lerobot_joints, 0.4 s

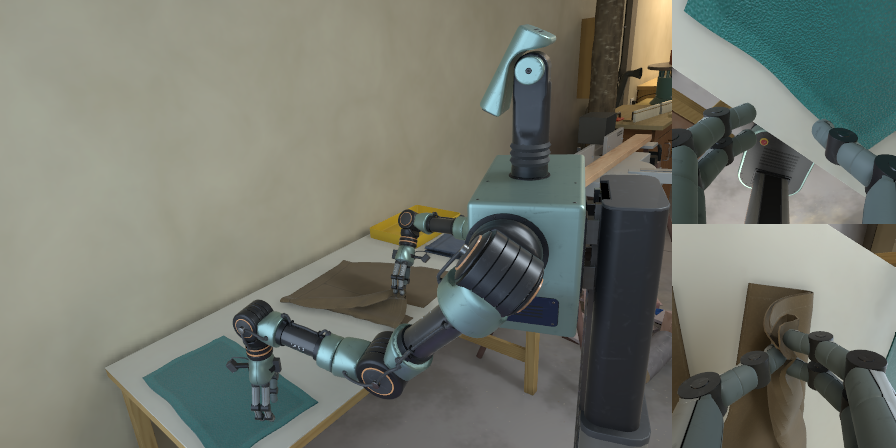R joints 18 44 61 75 -95 -104, 470 -451 86, 4 57 -82, 7 82 57, 0, tips 0 -7 142, 12 7 145, -12 6 144. L joints 35 -10 66 -8 -101 110, 593 155 88, 0 0 -100, 27 -96 0, 43, tips 0 31 145, 12 -29 146, -12 -29 146. Torso joints 786. Base. Camera -13 905 876, 42 -83 -35, -90 -42 -10
{"right_j1.pos": 17.5, "right_j2.pos": 43.8, "right_j3.pos": 61.4, "right_j4.pos": 75.0, "right_j5.pos": -95.3, "right_j6.pos": -104.5, "right_grip.pos": 0, "right_thumb_x.pos": 0.0, "right_thumb_y.pos": -6.6, "right_thumb_z.pos": 142.4, "right_index_x.pos": 11.5, "right_index_y.pos": 7.2, "right_index_z.pos": 144.5, "right_middle_x.pos": -11.5, "right_middle_y.pos": 6.5, "right_middle_z.pos": 143.8, "left_j1.pos": 34.9, "left_j2.pos": -9.8, "left_j3.pos": 65.6, "left_j4.pos": -8.0, "left_j5.pos": -100.6, "left_j6.pos": 109.9, "left_grip.pos": 34, "left_thumb_x.pos": 0.0, "left_thumb_y.pos": 31.0, "left_thumb_z.pos": 145.4, "left_index_x.pos": 11.5, "left_index_y.pos": -29.5, "left_index_z.pos": 146.3, "left_middle_x.pos": -11.5, "left_middle_y.pos": -29.5, "left_middle_z.pos": 146.3, "t1.pos": 785.8, "forward.pos": 0.0, "left.pos": 0.0, "turn_left.pos": 0.0}

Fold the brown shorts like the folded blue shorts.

{"right_j1.pos": 17.1, "right_j2.pos": 43.6, "right_j3.pos": 62.2, "right_j4.pos": 75.0, "right_j5.pos": -95.4, "right_j6.pos": -104.2, "right_grip.pos": 0, "right_thumb_x.pos": 0.0, "right_thumb_y.pos": 18.1, "right_thumb_z.pos": 126.6, "right_index_x.pos": 11.5, "right_index_y.pos": -13.9, "right_index_z.pos": 133.8, "right_middle_x.pos": -11.5, "right_middle_y.pos": -11.3, "right_middle_z.pos": 134.6, "left_j1.pos": 35.0, "left_j2.pos": -9.8, "left_j3.pos": 65.5, "left_j4.pos": -8.1, "left_j5.pos": -100.5, "left_j6.pos": 109.9, "left_grip.pos": 35, "left_thumb_x.pos": 0.0, "left_thumb_y.pos": 31.1, "left_thumb_z.pos": 145.1, "left_index_x.pos": 11.5, "left_index_y.pos": -30.5, "left_index_z.pos": 146.1, "left_middle_x.pos": -11.5, "left_middle_y.pos": -30.5, "left_middle_z.pos": 146.1, "t1.pos": 785.8, "forward.pos": 2.7, "left.pos": -1.1, "turn_left.pos": -0.3}
